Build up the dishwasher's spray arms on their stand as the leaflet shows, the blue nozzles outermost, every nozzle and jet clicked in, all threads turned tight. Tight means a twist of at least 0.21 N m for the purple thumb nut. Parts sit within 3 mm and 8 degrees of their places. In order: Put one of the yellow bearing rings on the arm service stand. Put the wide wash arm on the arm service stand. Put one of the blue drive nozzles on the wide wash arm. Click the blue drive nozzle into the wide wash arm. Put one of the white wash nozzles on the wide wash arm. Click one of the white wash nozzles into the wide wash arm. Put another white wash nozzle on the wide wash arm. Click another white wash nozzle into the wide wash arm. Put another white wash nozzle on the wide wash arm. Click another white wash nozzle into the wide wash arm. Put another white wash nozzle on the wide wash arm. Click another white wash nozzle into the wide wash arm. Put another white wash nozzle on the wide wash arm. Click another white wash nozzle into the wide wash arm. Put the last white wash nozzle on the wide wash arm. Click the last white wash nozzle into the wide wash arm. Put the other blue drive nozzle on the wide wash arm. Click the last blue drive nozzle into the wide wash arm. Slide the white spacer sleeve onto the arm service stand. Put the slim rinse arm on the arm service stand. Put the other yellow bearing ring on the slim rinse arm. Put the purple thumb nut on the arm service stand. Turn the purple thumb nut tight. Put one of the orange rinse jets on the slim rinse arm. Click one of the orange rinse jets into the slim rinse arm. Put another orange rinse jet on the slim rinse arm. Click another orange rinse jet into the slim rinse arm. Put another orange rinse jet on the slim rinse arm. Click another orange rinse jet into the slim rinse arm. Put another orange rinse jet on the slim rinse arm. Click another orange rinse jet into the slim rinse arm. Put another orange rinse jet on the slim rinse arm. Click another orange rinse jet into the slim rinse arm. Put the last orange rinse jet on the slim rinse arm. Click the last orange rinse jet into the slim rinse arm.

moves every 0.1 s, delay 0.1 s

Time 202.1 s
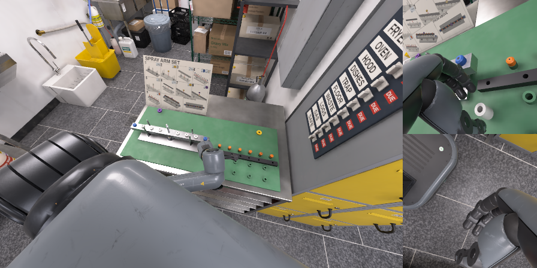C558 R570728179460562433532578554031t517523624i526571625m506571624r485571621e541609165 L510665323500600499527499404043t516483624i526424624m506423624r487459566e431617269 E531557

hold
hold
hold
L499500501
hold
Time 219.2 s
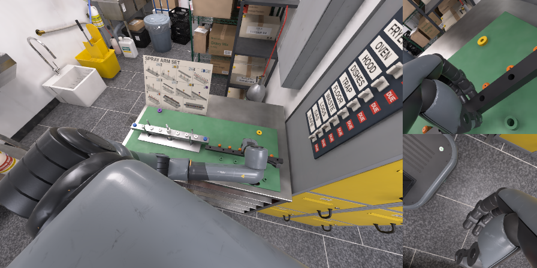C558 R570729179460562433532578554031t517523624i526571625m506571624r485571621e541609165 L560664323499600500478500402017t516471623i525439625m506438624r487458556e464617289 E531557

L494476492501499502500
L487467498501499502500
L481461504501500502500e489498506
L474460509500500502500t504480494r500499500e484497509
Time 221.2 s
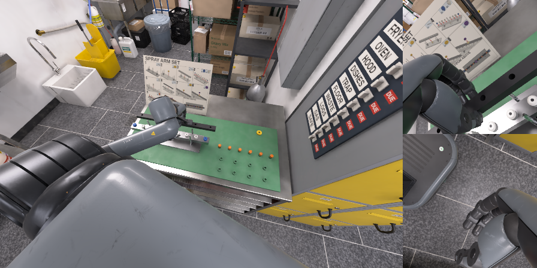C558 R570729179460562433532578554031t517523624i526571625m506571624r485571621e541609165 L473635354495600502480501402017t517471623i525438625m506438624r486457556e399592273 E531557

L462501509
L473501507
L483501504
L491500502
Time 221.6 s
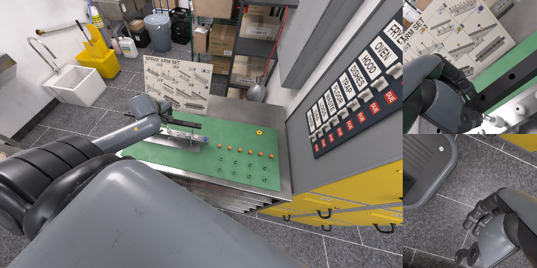C558 R570729179460562433532578554031t517523624i526571625m506571624r485571621e541609165 L460635357495600503480501402017t517471623i525438625m506438624r486457556e394586267 E531557

hold
hold
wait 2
L501500499t502480494m500508497
L502502499
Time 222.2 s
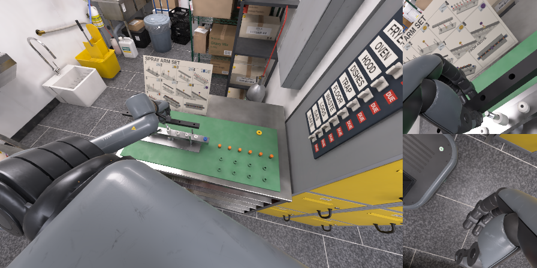C558 R570729179460562433532578554031t517523624i526571625m506571624r485571621e541609165 L460635357494600503480501402017t517471623i525438625m506438624r486457556e394586267 E531557

L503503499500501499500
L504504499
L504504499
L504503499
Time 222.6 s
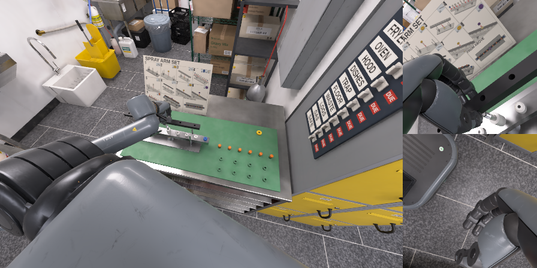C558 R570729179460562433532578554031t517523624i526571625m506571624r485571621e541609165 L461637356495600503479501402017t517471623i525438625m506438624r486457556e394587267 E531557

L504503499499500499500
L504504499
L504504499
L503504499
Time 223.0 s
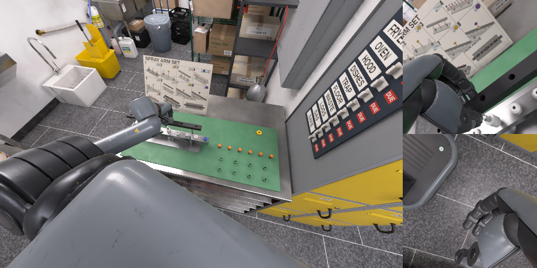C558 R570729179460562433532578554031t517523624i526571625m506571624r485571621e541609165 L463639356496600502479501402017t517471623i525438625m506438624r486457556e395588267 E531557

L503504499500501499500
L504504499
L503504499
L503503499
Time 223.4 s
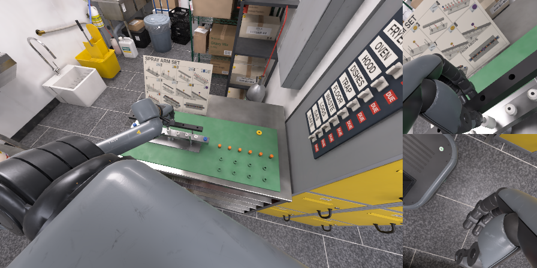C558 R570729179460562433532578554031t517523624i526571625m506571624r485571621e541609166 L464641356497600502478501402017t517471623i525438625m506438624r486457556e396589267 E531557

L504503499
L502504500
L500504502
L499504502
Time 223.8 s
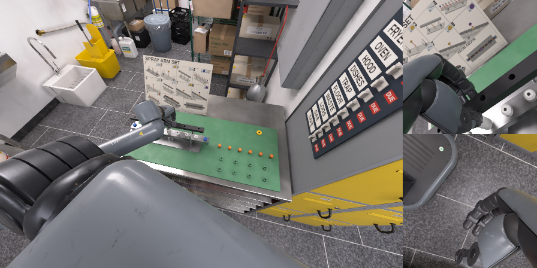C558 R570729179460562433532578554031t517523624i526571625m506571624r485571621e541609165 L465642356497600502478501402017t517471623i525438625m506438624r486457556e397590267 E531557

L499505501
L500506500
L501505499
L500504499
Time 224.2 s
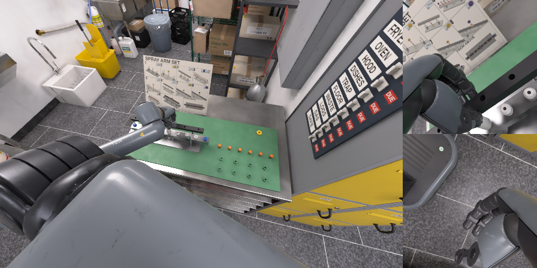C558 R570729179460562433532578554031t517523624i526571625m506571624r485571621e541609165 L465645356497600502478501402017t517471623i525438625m506438624r486457556e397591267 E531557

hold
L500500500
hold
hold
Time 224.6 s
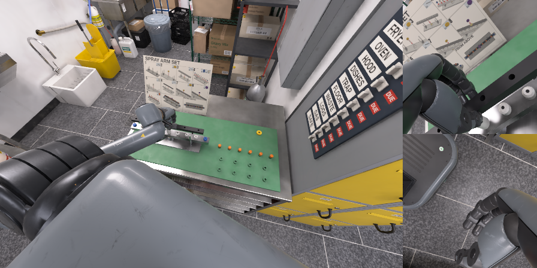C558 R570729179460562433532578554031t517523624i526571625m506571624r485571621e541609165 L465645356497600502478501402017t517471623i525438625m506438624r486457556e397591267 E531557

L500505500
L500511500
L500513500
L500512501500500499500
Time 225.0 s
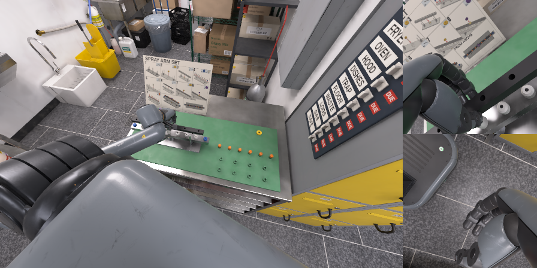C558 R570729179460562433532578554031t517523624i526571625m506571624r485571621e541609165 L465649356497600502478501402017t517471623i525438625m506438624r486457556e398593267 E531557

L500510500e500501501
L500506500e499499502
L500503500e500500501
Le501501500
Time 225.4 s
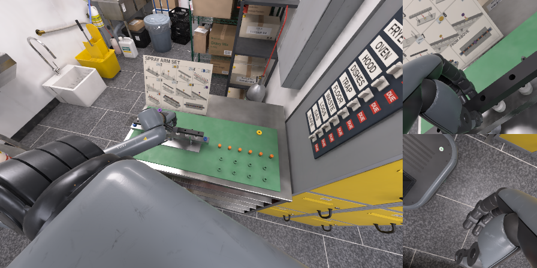C558 R570728179460562433532578554031t517523624i526571625m506571624r485571621e541609165 L465652356498600501478501402017t517471623i525439625m506438624r486457556e398593267 E531557

hold
hold
Lt501489497i500506498m500504498
Lt501500500i500501500m500501500
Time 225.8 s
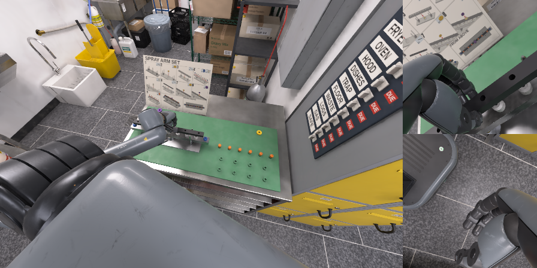C558 R570728179460562433532578554031t517523624i526571625m506571624r485571621e541609165 L465652356498600501478501402017t517471623i525438625m506438624r486457556e398593267 E531557

Lt500501500i500499500m500499500
Lt500501500i500498500m500498500
Lt500501500i500498500m500497500
Lt500502500i500497500m500497500
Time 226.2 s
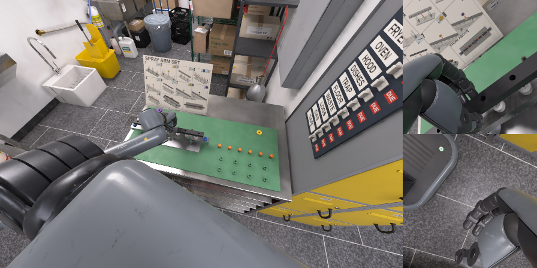C558 R570728179460562433532578554031t517523624i526571625m506571624r485571621e541609165 L465652356498600501478501402022t517474623i525436625m506436625r486457556e398593267 E531557

Lt500508500i501490500m500491500r500502504
Lt500509500i501489500m500490500r500503506
Lt500505500r500502507
Li500497500r500501506
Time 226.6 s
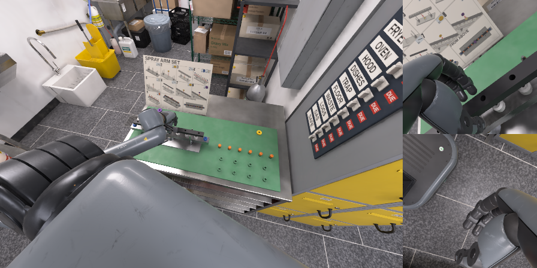C558 R570728179460562433532578554031t517523624i526571625m506571624r485571621e541609165 L465652356498600501478501402040t517482623i526425625m506426625r487460562e398593267 E531557

Lr500500504
hold
Lr500500501
Lr500500501
L500499500
hold
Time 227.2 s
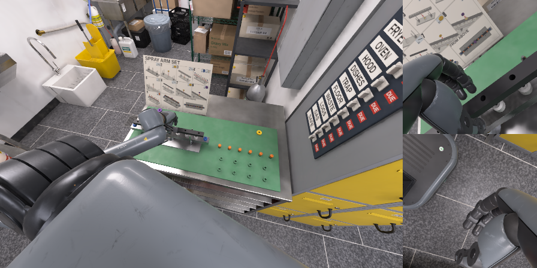C558 R570728179460562433532578554031t517523624i526571625m506571624r485571621e541609165 L465652356498600501478501402040t517481623i526425625m506425625r487460566e398593267 E531557

L500496500
L500490500
L501482500
L502476500
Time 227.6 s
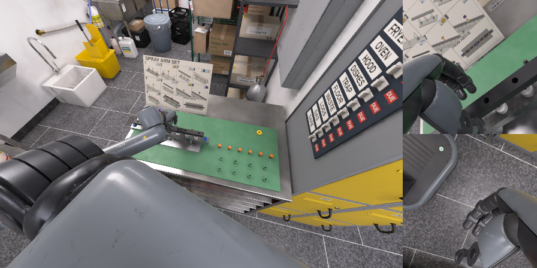C558 R570728179460562433532578554031t517523624i526571625m506571624r485571621e541609165 L465648356498600502478501402040t517481623i526425625m506425625r487460567e397592267 E531557

L507475500
L517481501
L526486503
L533490503
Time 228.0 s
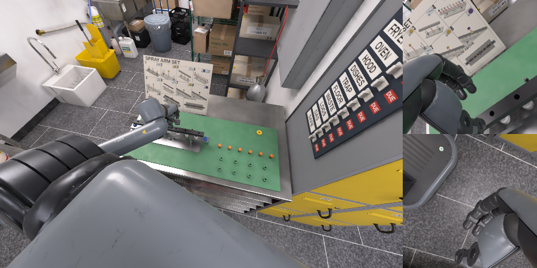C558 R570728179460562433532578554031t517523624i526571625m506571624r485571621e541609166 L472639357498600502478501402040t517481623i526425625m506425625r487460567e399592273 E531557

L531492503
L523493502
L513496500
hold
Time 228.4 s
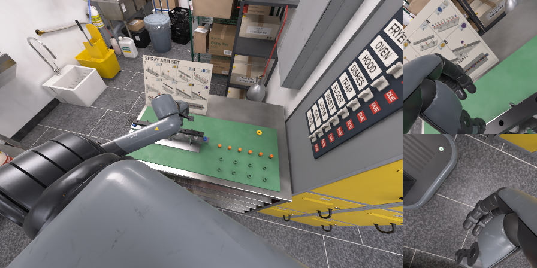C558 R570728179460562433532578554031t517523624i526571625m506571624r485571621e541609165 L482636357498600501478501402040t517481623i526425625m506425625r487460567e404597279 E531557

L500500500
hold
hold
Lt500501500i500498500m500501500
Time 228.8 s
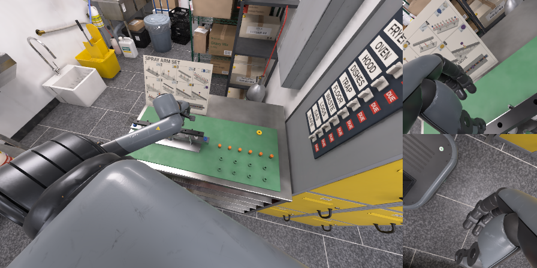C558 R570728179460562433532578554031t517523624i526571625m506571624r485571621e541609165 L482636357498600501478501402040t517481623i526425625m506425625r487460567e404597280 E531557

Lt500508501i501491501m500510495
Lt500519501i502480501m500522480
Lt500526499i502476499m500528462
Lt500524497i502480497m500520458
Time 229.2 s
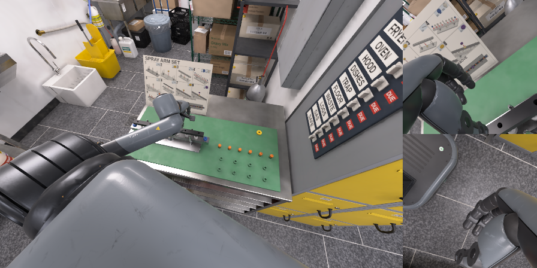C558 R570728179460562433532578554031t517523624i526571625m506571624r485571621e541609165 L482636357498600501478501402055t517498625i528406626m506448603r487460567e404597280 E531557

Lm500509476
Lm500503491
Lm500500496
hold
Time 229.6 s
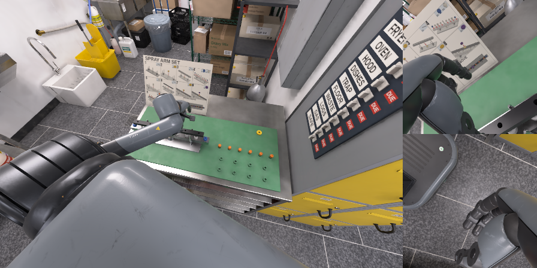C558 R570728179460562433532578554031t517523624i526571625m506571624r485571621e541609165 L482636357498600501478501402070t517513622i529395623m506457578r487460567e404597280 E531557

hold
Lm500500499
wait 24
L508502500t500487502i499511502
L517504501500501500500t500483500i498516500e509504512
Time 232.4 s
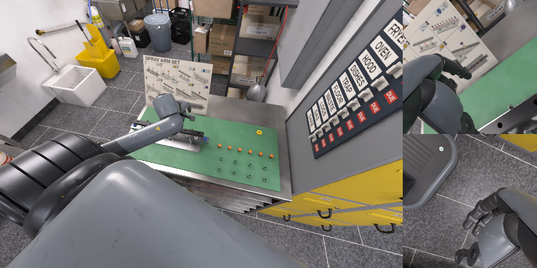C558 R570728179460562433532578554031t517523624i526571625m506571624r485571621e541609165 L482636357498600501478501402070t517513622i529395623m506456575r487460567e405597280 E531557

L529506503500502500500t500483496i498516497
L539509504500503500500t500487490i499512491
L547511504500504500500t500487486i499512486
L551511505500504500500t500489489i499511488
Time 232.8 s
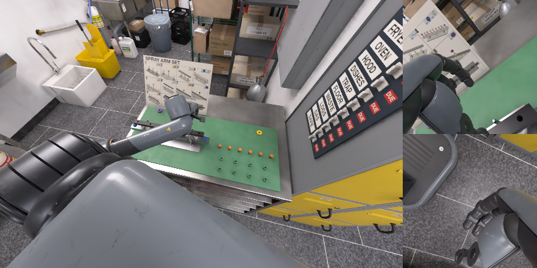C558 R570729179460562433532578554031t517523624i526571625m506571624r485571621e541609165 L496640359498600501475501403038t517491616i527417618m506456575r487460567e416603289 E531557

L552511504500504499500t500499500i500499500
L551511504500504499500t501496499i500503499m500500498r500500498
L551511504500504499500t501498498i500502498m500499500r500500501
L551511504500504499500t500499496i500502496m500500501r500500501
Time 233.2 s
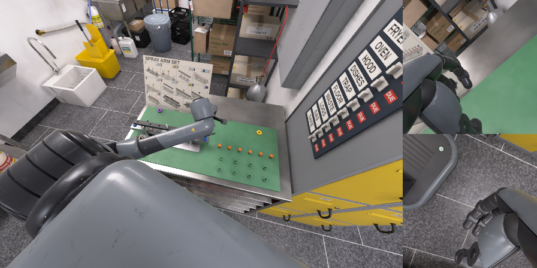C558 R570729179460562433532578554031t517523624i526571625m506571624r485571621e541609165 L519645360498600501469500405027t517483611i527423612m506456574r487460566e433609298 E531557

L551511504500504499500t500499498i500501498m500500501r500500501e540503517
L550511505500504499500t500497499i500505499r500500499e540500516
L550511505500504499500t500492499i499509498m500500497r500500497e542499513
L551512504500504499500t500499500i500501500m500500499r500500499e543497511
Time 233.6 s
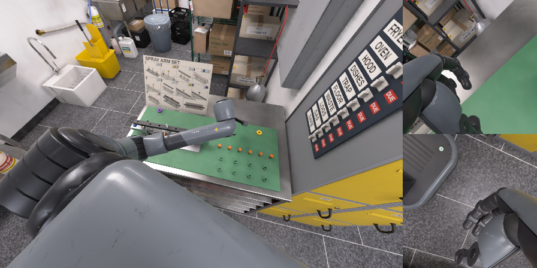C558 R570729179460562433532578554031t517523624i526571625m506571624r485571621e541609165 L541650362498600501463500407022t517481607i526428609m506456575r487460566e452609304 E531557

L551512504500504499500i500497501m500500501r500500501
L550511505500504499500
L551511505500504499500t500502500m500500501
L551511505500504499500
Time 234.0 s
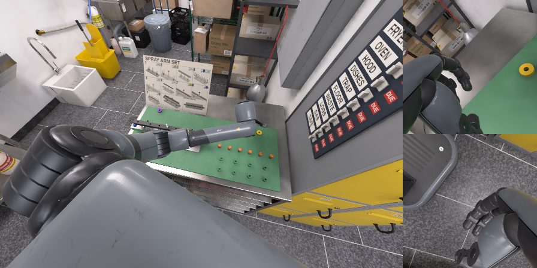C558 R570729179460562433532578554031t517523624i526571625m506571624r485571621e541609165 L564655364498600500457500410022t517480607i526427609m506456575r487460566e472605308 E531557

L548511504500504499500
L543510504500503499500
L532507503500502499500
L521504502
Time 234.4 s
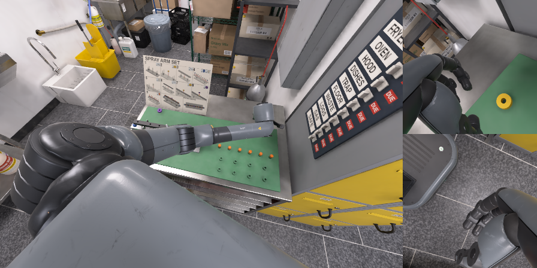C558 R570729179460562433532578554031t517523624i526571625m506571624r485571621e541609165 L584659365498600500452499412023t517481607i526427609m506456575r487460567e492597307 E531557

L510503501
hold
L499500500500501499500
hold
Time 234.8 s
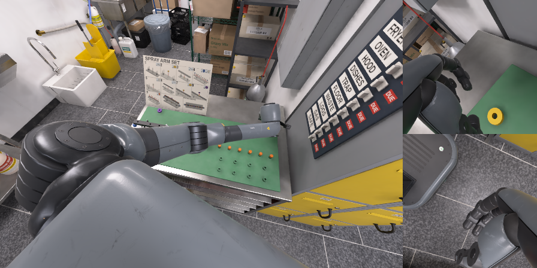C558 R570729179460562433532578554031t517523624i526571625m506571624r485571621e541609165 L588660365499600500452500412023t517481607i526427609m506456575r487460567e495596307 E531557

hold
L500501500
R500505500e500505500 L500505500e499504502
R500513500e500513500 L500513500e499512502
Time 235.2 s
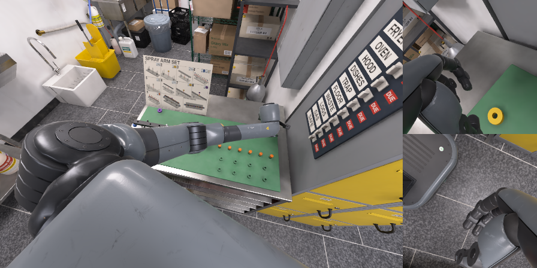C558 R570729179460562433532578554031t517523624i526571625m506571624r485571621e541609166 L588660365499600500451500413023t517481607i526427609m506456575r487460567e495596307 E531557

R500520500e500520501 L500520501e500519500
R500524500e501523502 L500525501e501521499
R500525500e502523503 L500525500e501521499
R500522500e501521501 L500522500e500521499
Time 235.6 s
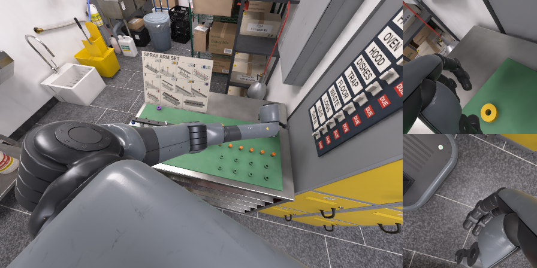C558 R570730179460562433532578553031t517523624i526571625m506571624r485571621e541611166 L588661366499600500451500413023t517481607i526427609m506456575r487460567e495597307 E531557

R500516501e498518497 L500515500e498521501
R500507500e497511496 L500507500e497514502
hold
hold
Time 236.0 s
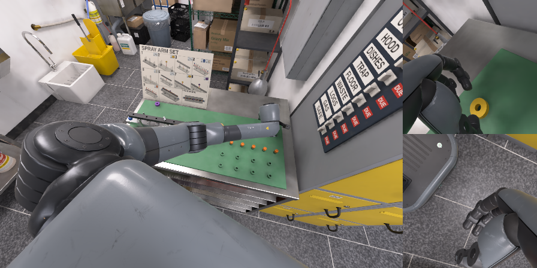C558 R570728179460562433532578554031t517523624i526571625m506571624r485571621e541609165 L588660366500600500451500413023t517481607i526427609m506456575r487460567e494595307 E531557

hold
hold
hold
L500502500
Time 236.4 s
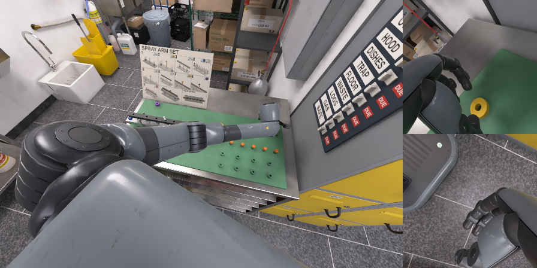C558 R570728179460562433532578554031t517523624i526571625m506571624r485571621e541609165 L588660366499600500451500413023t517481607i526427609m506456575r487460567e494595307 E531557

L499504499
L500505499
L500506500
L500505500
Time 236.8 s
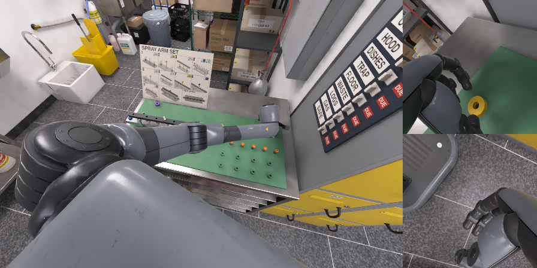C558 R570728179460562433532578554031t517523624i526571625m506571624r485571621e541609165 L588662366499600500451500413023t517481607i526427609m506456575r487460567e495595307 E531557

L500505500
L500506500
L500506500
L500505500
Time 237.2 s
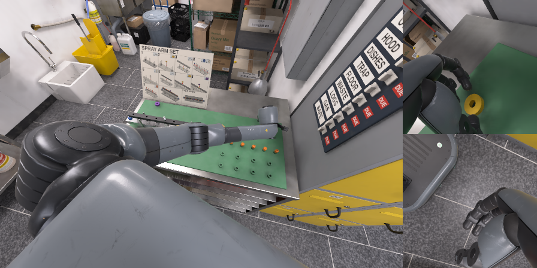C558 R570728179460562433532578554031t517523624i526571625m506571624r485571621e541609165 L588664365499600500451500413023t517481607i526427609m506456575r487460567e496595306 E531557

L500505500
L500505500
L500505500
L500499500
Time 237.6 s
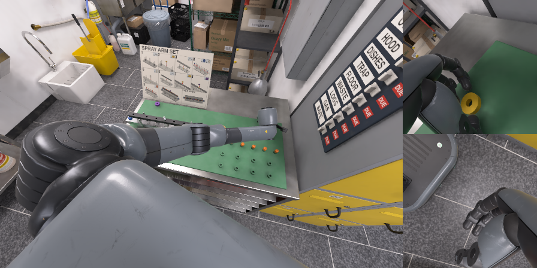C558 R570728179460562433532578554031t517523624i526571625m506571624r485571621e541609166 L588666366500600500451500413023t517481607i526427608m506456575r487460567e498595305 E531557

hold
L500500500
hold
hold
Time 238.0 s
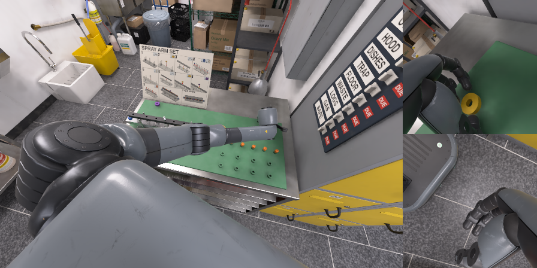C558 R570728179460562433532578554031t517523624i526571625m506571624r485571621e541609165 L588666365499600500451500413023t517481607i526427609m506456575r487460567e497595305 E531557

hold
Lt500495500i500505500
hold
Li500505500
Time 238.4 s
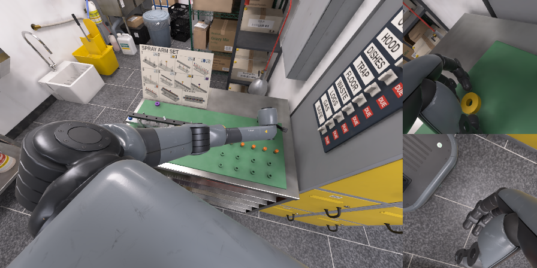C558 R570728179460562433532578554031t517523624i526571625m506571624r485571621e541609165 L588666365499600500451500413018t517478607i526430609m506456575r487460567e497595305 E531557

Li500505500
Lt500499500i500505500
Lt500498500i500505500
Lt500501500i500501499
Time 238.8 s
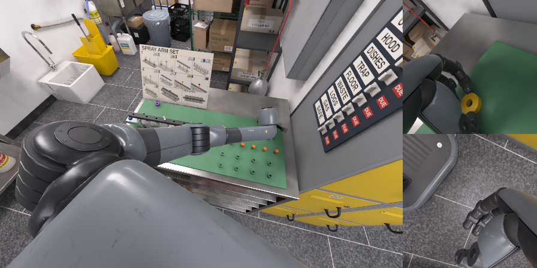C558 R570728179460562433532578554031t517523624i526571625m506571624r485571621e541609165 L588666365499600500451500413014t517476607i526435609m506456575r487460567e497595305 E531557

L500501500t500498499i500502498m500500497r500500498
Li500502498r500500497
L500501500t501496499i500504499m500500497
L500501500m500500497r500500497
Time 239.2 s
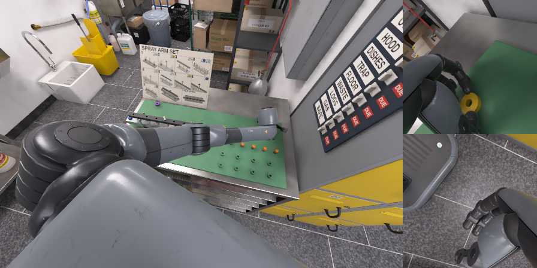C558 R570728179460562433532578554031t517523624i526571625m506571624r485571621e541609166 L588666365499600500451500413013t517475607i526435608m506456572r487460564e497595305 E531557

Lm500500497r500500497
Lm500500497r500500497
Lm500500497r500500497
L499502501
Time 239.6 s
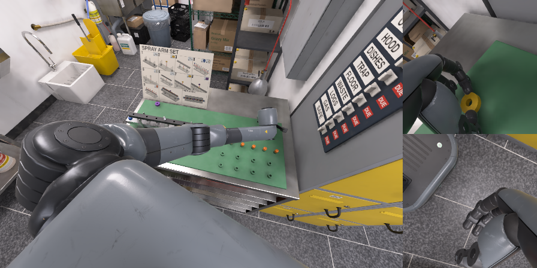C558 R570728179460562433532578554031t517523624i526571625m506571624r485571621e541609166 L588666365500600500451500413012t517474607i526435609m506456568r487460560e497595305 E531557

Lm500500497r500499498
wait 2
L498497501
L494493501500499500500
L484491503
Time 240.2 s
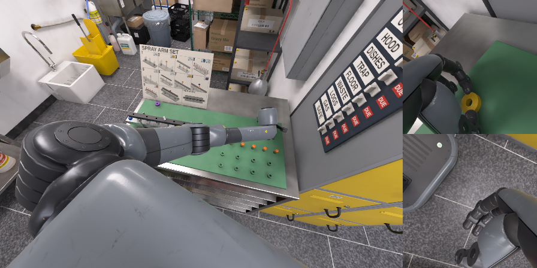C558 R570728179460562433532578554031t517523624i526571625m506571624r485571621e541609166 L587665366500600500451500413012t517474607i526435609m506456566r487459558e495596306 E531557

L472490504500498500500
L461487506500497500500
L454485507500497500500
L450485508499497500500
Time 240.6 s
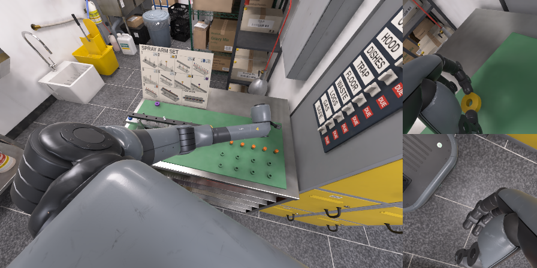C558 R570728179460562433532578554031t517523624i526571625m506571624r485571621e541609165 L574660368500600501455500411012t517474607i526435609m506456566r487459558e478603309 E531557

L449485508499497501500e453508504
L450484507500497501500
L450484506500497500500
L449484505499497500500
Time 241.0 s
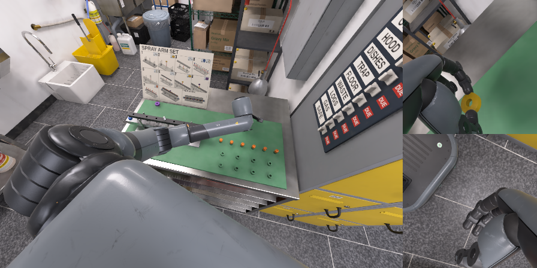C558 R570728179460562433532578554031t517523624i526571625m506571624r485571621e541609165 L552653371500600501459501409012t517474607i526435609m506456566r487459558e457606309 E531557

L449484504499497501500
L449485502500496501500
L449485499500496501500e458495491
L449485497499497500500
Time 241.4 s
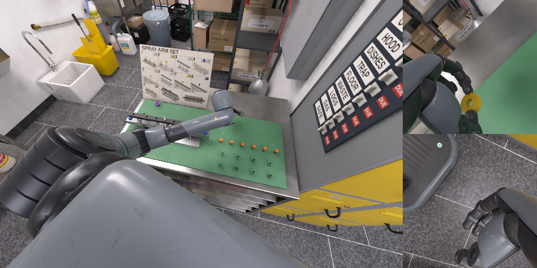C558 R570728179460562433532578554031t517523624i526571625m506571624r485571621e541609165 L530646372500600501463501407012t517474607i526435609m506456566r487459558e439606305 E531557

L449485495499497500500
L449485493499497500500
L450485492500497501500
L451486489500497501500
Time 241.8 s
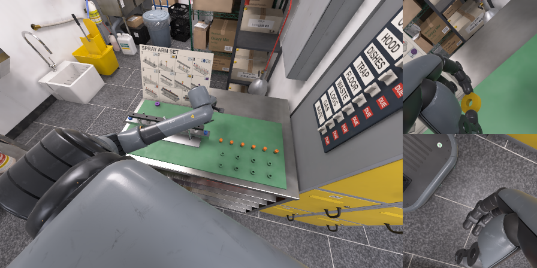C558 R570729179460562433532578554031t517523624i526571625m506571624r485571621e541609166 L508640370501600500468500405012t517474607i526435609m506456566r487459558e421602298 E531557

L451486488499497500500
L451486487499497500500
L451486486499497500500
L451486486500497501500
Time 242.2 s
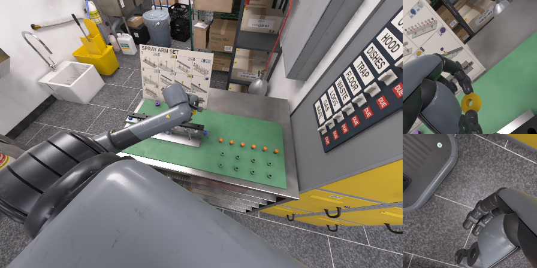C558 R570729179460562433532578554031t517523624i526571625m506571624r485571621e541609166 L487633365500600500472500404012t517474607i526435609m506456566r487459558e405595285 E531557

L451486486500497501500
L453487487499497500500
L458488488
L469491491500498501500
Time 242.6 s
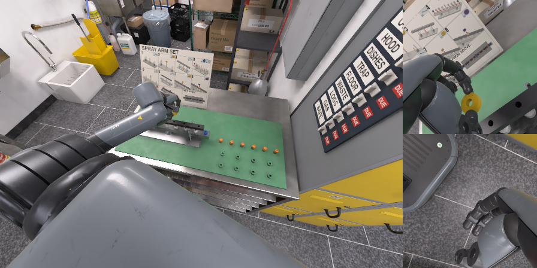C558 R570729179460562433532578554031t517523624i526571625m506571624r485571621e541609166 L466628359501600500476500403012t517474607i526435609m506456566r487459558e395587270 E531557

L479495495
L490498498e495493493
hold
hold
